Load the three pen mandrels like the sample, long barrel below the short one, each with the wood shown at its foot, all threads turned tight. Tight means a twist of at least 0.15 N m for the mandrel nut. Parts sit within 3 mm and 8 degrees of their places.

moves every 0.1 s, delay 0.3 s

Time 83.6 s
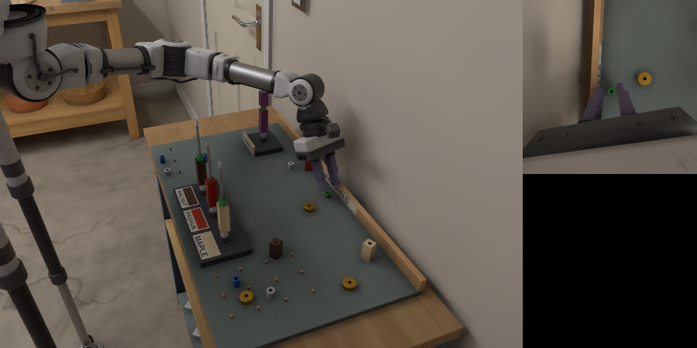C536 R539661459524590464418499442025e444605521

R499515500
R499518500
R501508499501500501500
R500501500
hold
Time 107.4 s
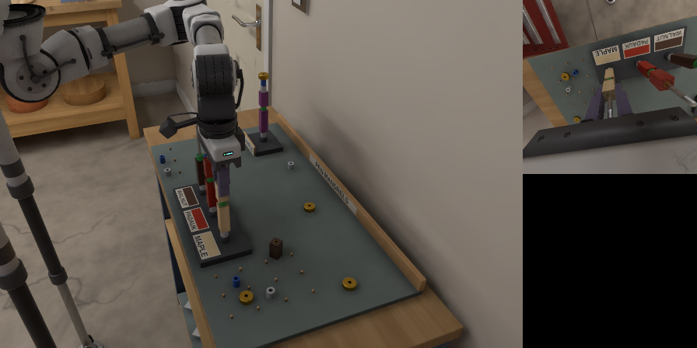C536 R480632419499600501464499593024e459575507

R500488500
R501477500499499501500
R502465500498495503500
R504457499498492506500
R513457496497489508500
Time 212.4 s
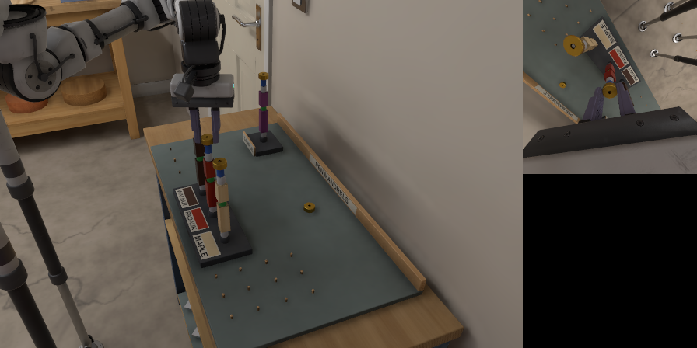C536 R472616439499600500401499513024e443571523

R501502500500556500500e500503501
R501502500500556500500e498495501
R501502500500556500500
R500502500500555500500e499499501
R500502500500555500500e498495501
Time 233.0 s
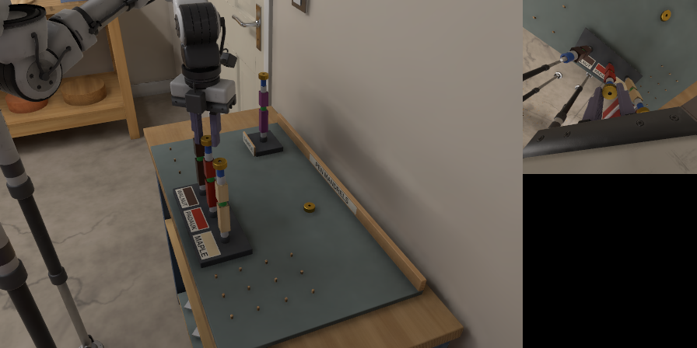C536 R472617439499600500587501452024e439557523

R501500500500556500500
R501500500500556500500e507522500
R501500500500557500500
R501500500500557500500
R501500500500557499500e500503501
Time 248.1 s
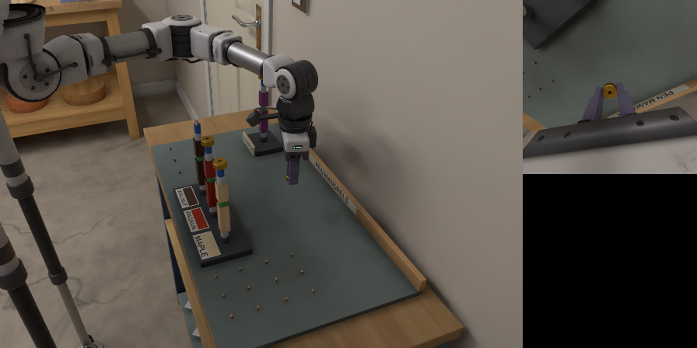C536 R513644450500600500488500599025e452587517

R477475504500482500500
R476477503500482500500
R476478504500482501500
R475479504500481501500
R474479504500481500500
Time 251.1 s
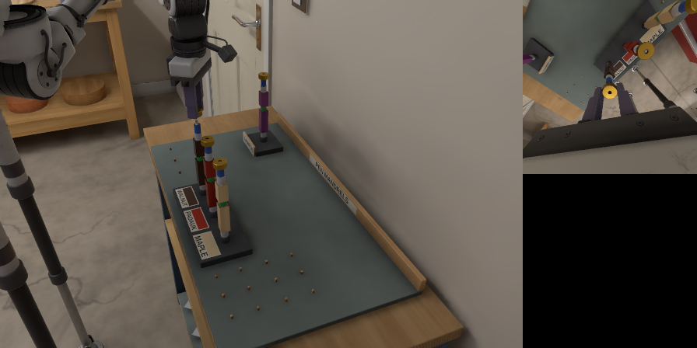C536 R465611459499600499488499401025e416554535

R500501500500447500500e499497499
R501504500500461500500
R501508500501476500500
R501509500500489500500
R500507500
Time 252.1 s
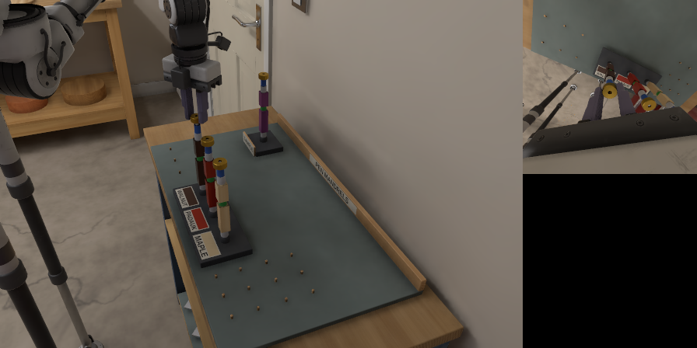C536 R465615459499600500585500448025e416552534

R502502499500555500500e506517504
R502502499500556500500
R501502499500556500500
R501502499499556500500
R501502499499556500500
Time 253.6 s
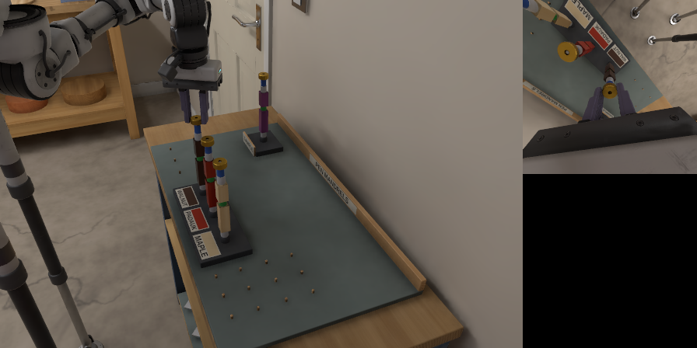C536 R465616459499600500404499527025e422571537

R501502499500556500500e500502501
R501502499500556500500e502505500
R501502499500556500500e499499501
R501502499500556500500e501502500
R501502499500556500500
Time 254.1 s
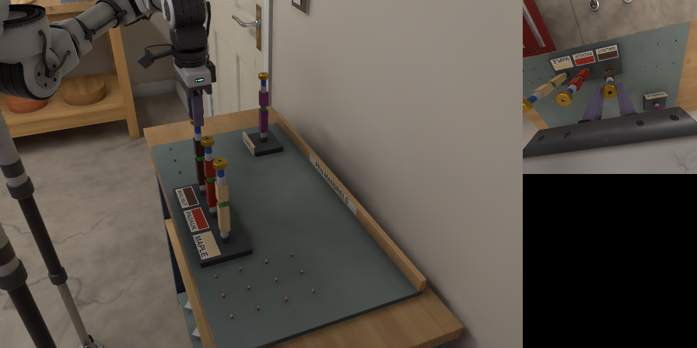C536 R465616459499600501472499596025e422571537

R501502499500552500500
R501502499500534500500
hold
hold
hold
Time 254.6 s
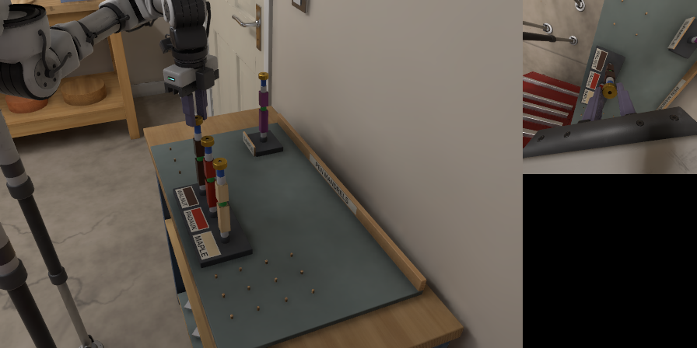C536 R465616459499600501562500578025e424575537

R501502500500501500510
R501502500500501500507
R501502500500500500500
hold
R500500500500488500500
R500499500500466500500
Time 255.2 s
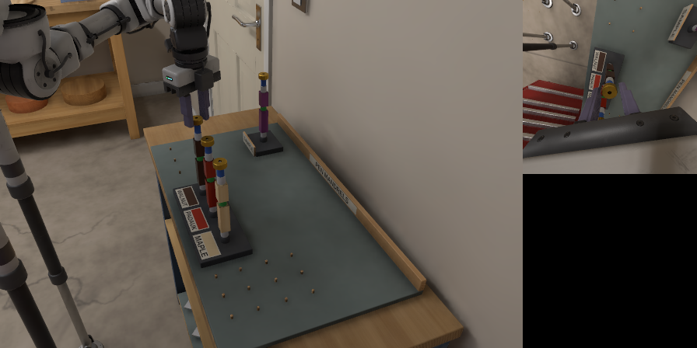C536 R465617459499600500566500575035e424577537

R500499500500450500500
R500500500500444500500
R500500500500443500500
R500500500500444500500
R500500500500444500500e491475498
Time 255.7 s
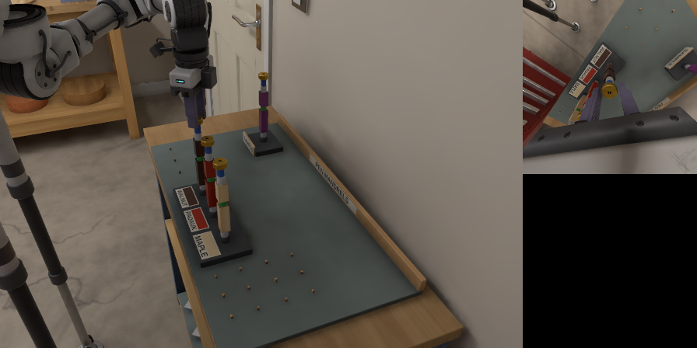C536 R465616459499600501519500598032e423572537

R500500500500444500500
R500499500500444499500
R500499499500444499500
R500500500499444500500e497494498
R500500500499444500500e498499500
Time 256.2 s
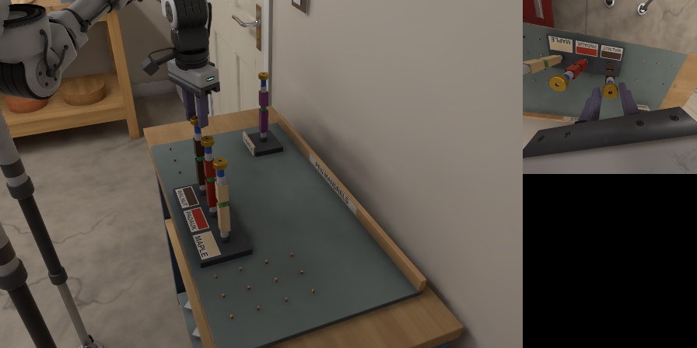C536 R465617459499600501425499566032e419560536

R500500500500444500500e500503502
R500500500500444500500e499497499
R500500499500444500500e500501501
R500500500500443500500e499498500
R500500500500444500500e500502501
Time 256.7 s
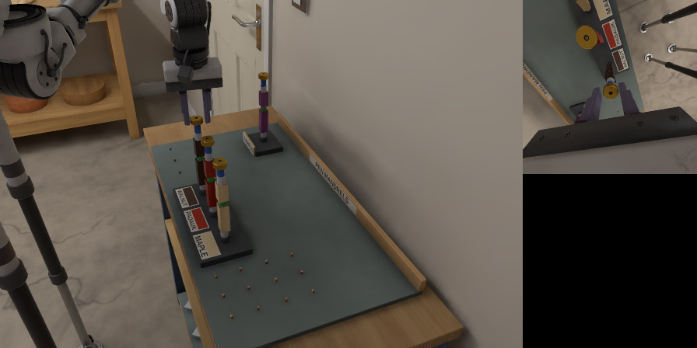C536 R465616459499600500405499468032e417555535

R500500500500444500500e498497500
R500500500500444500500e500501500
R500500500500443500500e501503501
R500500500500444500500e501503501
R500500500500444500500e500500500
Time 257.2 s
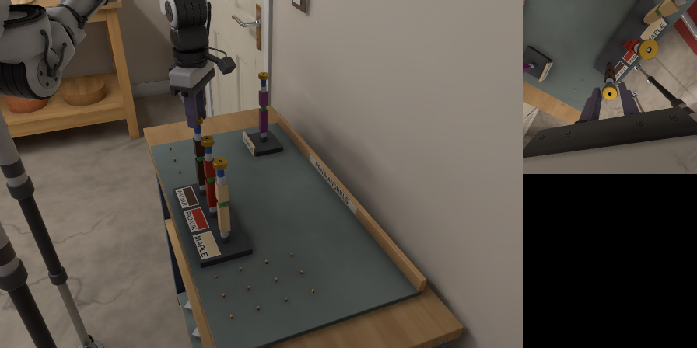C536 R465616459499600500480500402032e417554535

R500500500500444500500e500500500
R500500500500444500500e500499499
R500500500500444500500e500499499
R500500500500443500500
R500500500500456500500e496486496
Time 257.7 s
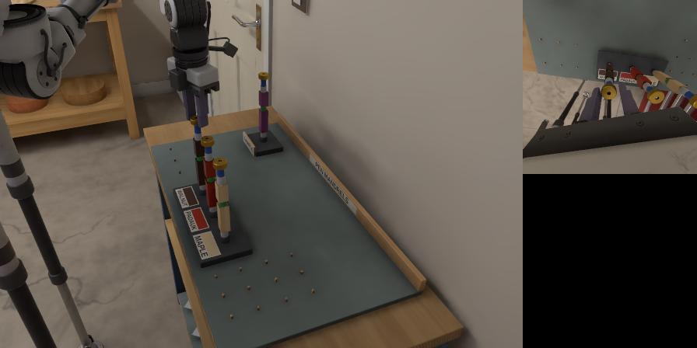C536 R465616459499600500581500441032e417555535

R500500500500478500500
hold
hold
hold
R500500500500500500468
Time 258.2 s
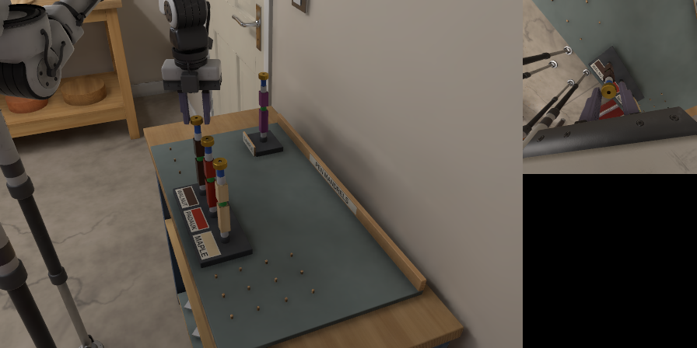C536 R465616459499600500600501499032e415551534

hold
R500500500
hold
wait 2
R501499500500513500500
R501500500500535499500
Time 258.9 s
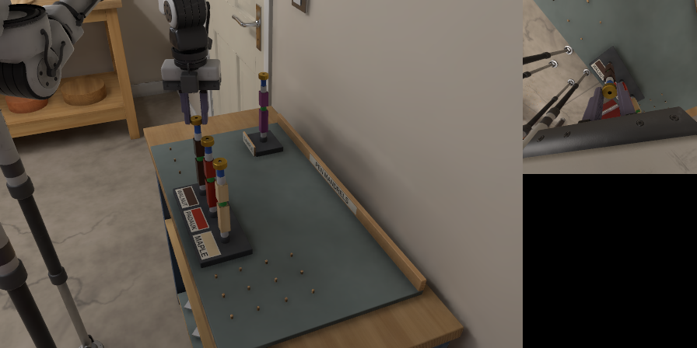C536 R465616459499600500600501499025e415551534

R502500500500551499500
R502500500500556500500e510526505
R502500500500557499500
R502500500500557499500
R502500500500557499500e509526502
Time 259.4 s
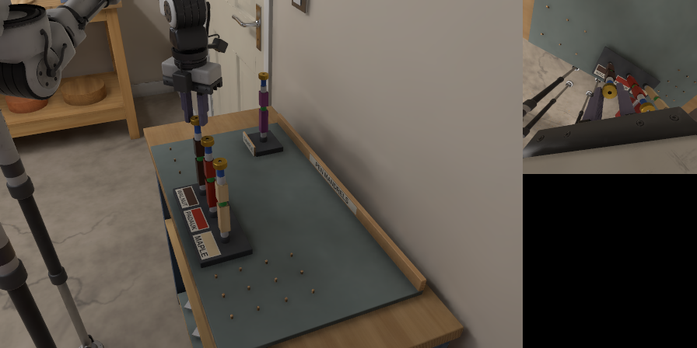C536 R465616459499600500579501439024e418559536

R502500500500557499500
R502500500500557500500
R502500499500557500500e503505500
R502500499500557499500
R502500499499557499500e499497499
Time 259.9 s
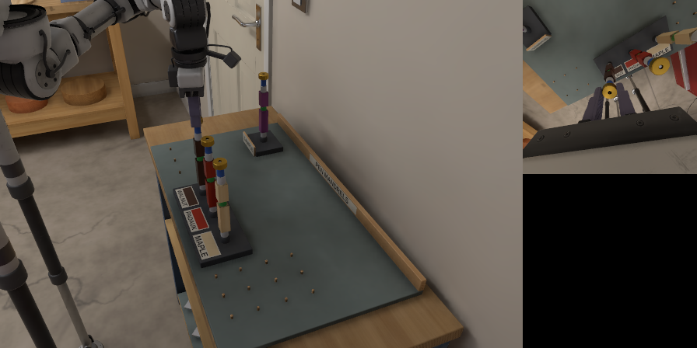C536 R465616459499600500498500400024e421569537

R502500499499557500500e499498500
R502500499499557499500e500500499
R502500499499557500500e500500500
R502500499500557500500
R501500499500557500500e500498500
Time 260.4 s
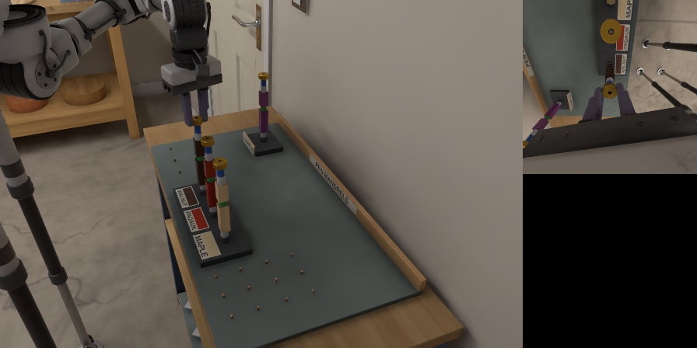C536 R465617459499600500408499461024e422571537

R501500499499557500500
R501500499499557500500e499496499
R501500499500557500500e500498500
R501500499500557500500e501500500
R501500499500557500500e500500501
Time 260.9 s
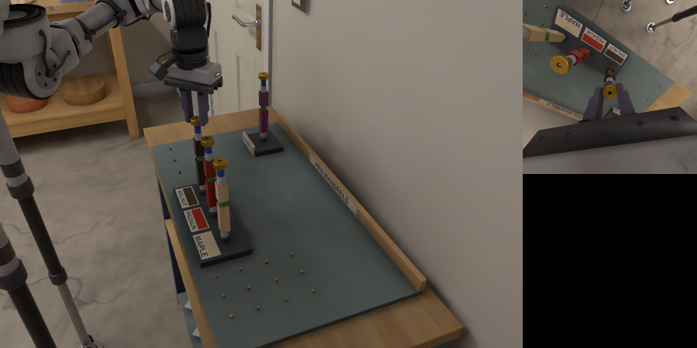C536 R465617459499600500420499560024e422571537

R501500499500557500500e502503500
R501500499500557500500e500498500
R501500499500557500500e500500501
R501500499500557500500
R501500500500544500500
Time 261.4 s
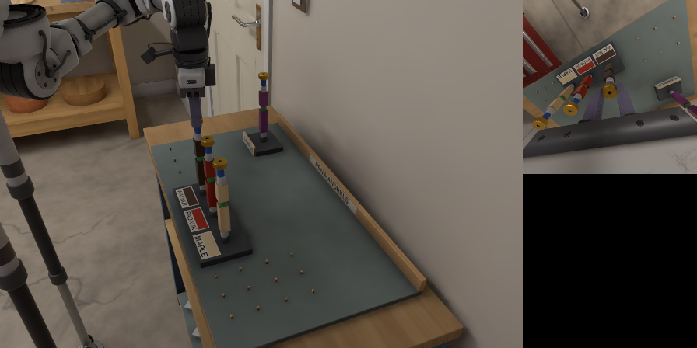C536 R465617459499600500512500599024e422571537

R501500500500522500500
hold
hold
R501500500499500500510
R501500500499500500507
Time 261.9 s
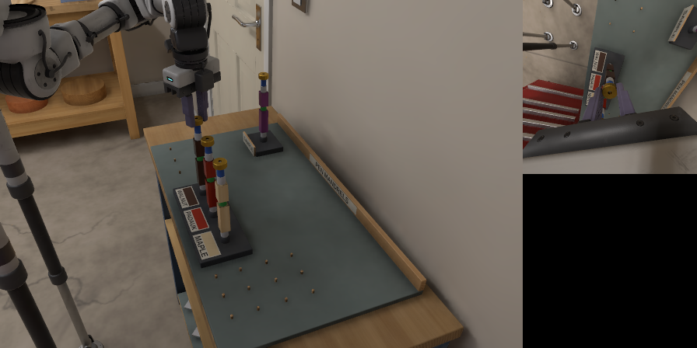C536 R465617459499600501567500575024e424575537

hold
hold
R500500500500496500500
R500500500500477500500
R500500500500456500500
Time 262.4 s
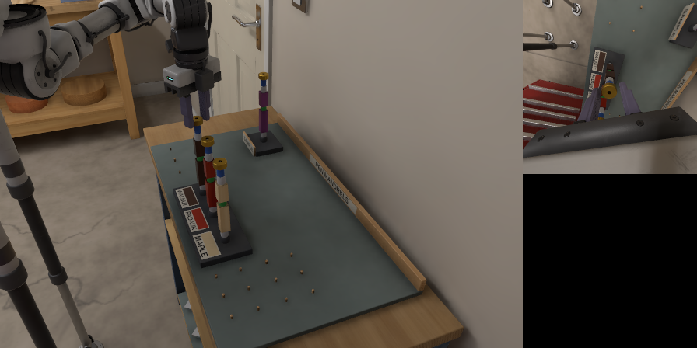C536 R465617459499600500567501575032e423575537

R500500500500446500500
R499500499500444500500
R500500500500444500500
R500500500500444500500
R500500500500444500500e491473496
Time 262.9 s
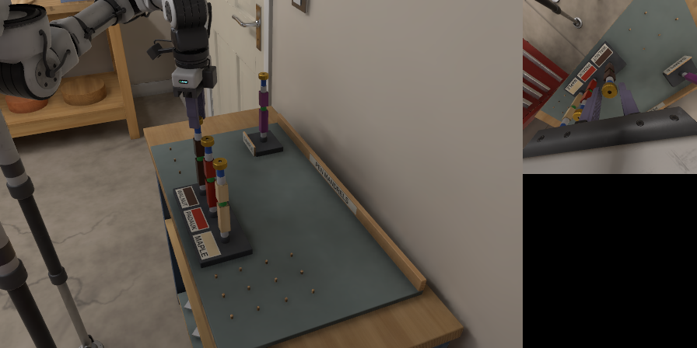C536 R465617459499600500498500600031e421567537

R500500500500444500500
R500499500500443500500e493480496
R500500500499443500500e497495499
R500500500499444500500e498499500
R500500500500444500500e500502501
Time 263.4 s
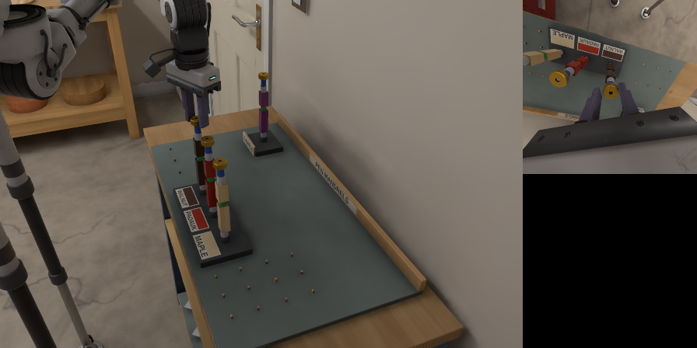C536 R465617459499600500413499549031e417555535

R500500500500444500500e499498500
R500500500500444500500e500500500
R500500500500444500500e499498500
R500500500500444500500e500501500
R500500500500444500500e501505502
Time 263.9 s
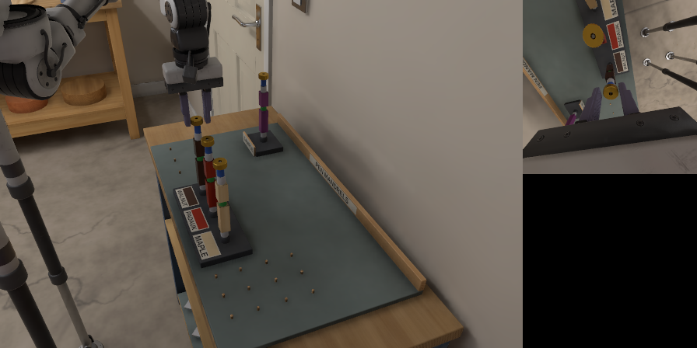C536 R465617459499600500414499449031e417554535

R500500500500444500500e501503501
R500500500500444500500e501501500
R500500500500443500500e499497499
R500500500500443500500e500500500
R500500500500444500500e500499500
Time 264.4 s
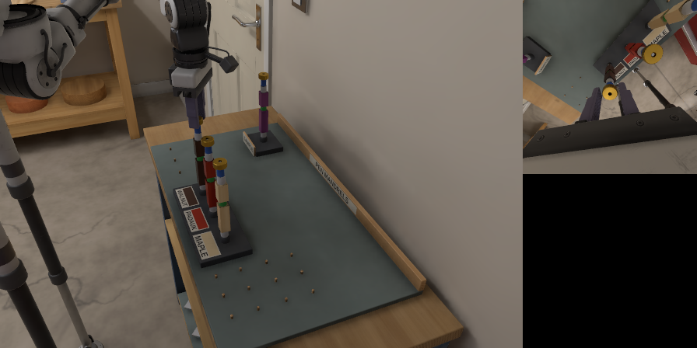C536 R465617459499600500490500400031e417555535

R500500500500444500500e501501500
R500500500500444500500e500499499
R500500500500444500500e498494498
R500500500500447500500e500498499
R500500500500467500500
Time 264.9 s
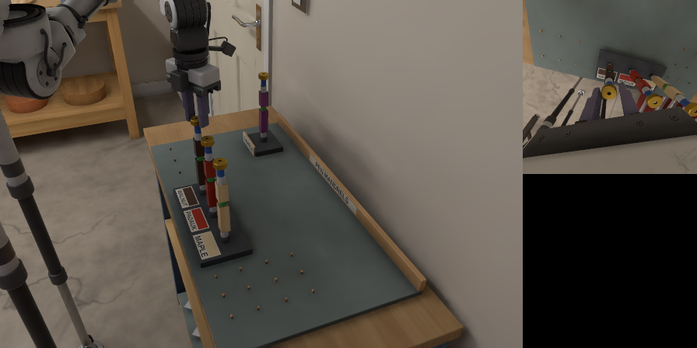C536 R465617459499600500587501450031e417555535

R500500500500488500500
hold
hold
R500500500500500500468
hold
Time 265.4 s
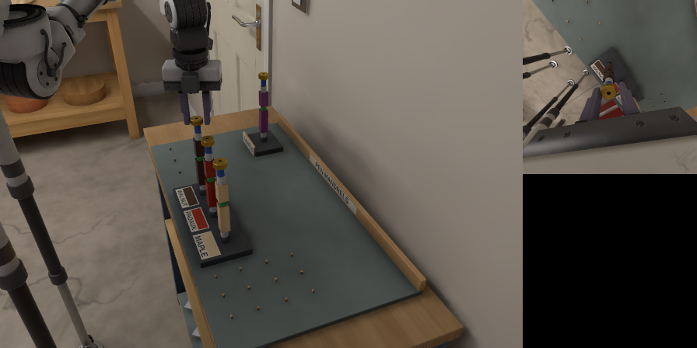C536 R465617459499600500600501499031e416553535

hold
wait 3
R501500500500504500500e502505501
R501500500500523500500e505514503
R501500500500544500500
R501500500500555500500
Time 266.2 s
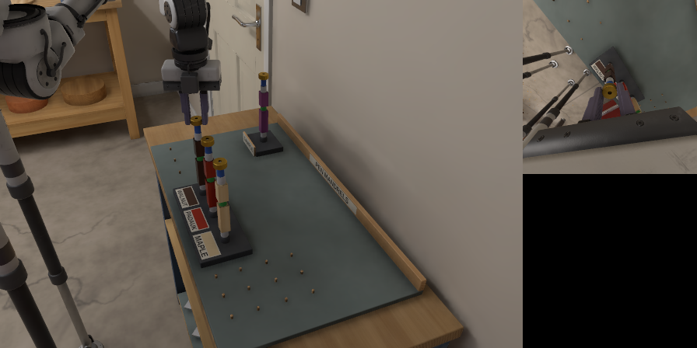C536 R465617459499600500600501498025e417554535

R502500500500557500500
R502500500500557500500e508525504
R502500500500557500500
R502500500499557500500
R502500499499557499500e503513501
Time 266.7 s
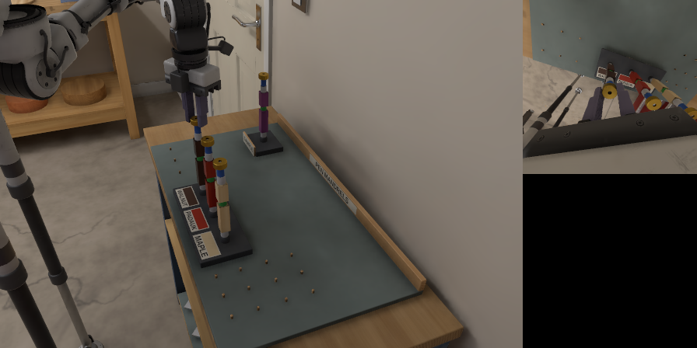C536 R465617459499600500565501424025e420565537

R502500499500557499500e501504501
R502500499500557499500e502505500
R502500499500557500500e500498500
R501500499499557500500
R501500499499557500500e498498501
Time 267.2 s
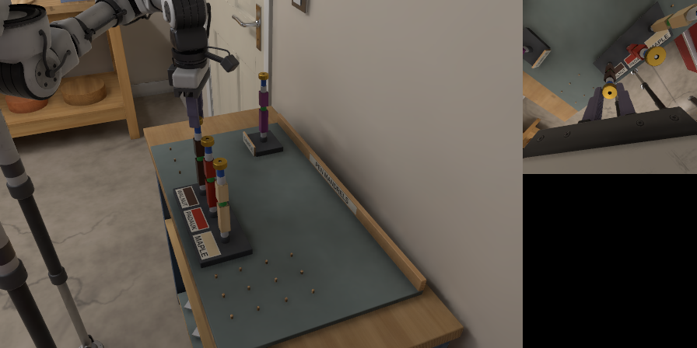C536 R465617459499600500467500406025e422572537

R501500500500557500500
R501500500500557500500e500499500
R501500500500557500500e499499501
R501500500500557500500e500499500
R501500500500557500500e499497500
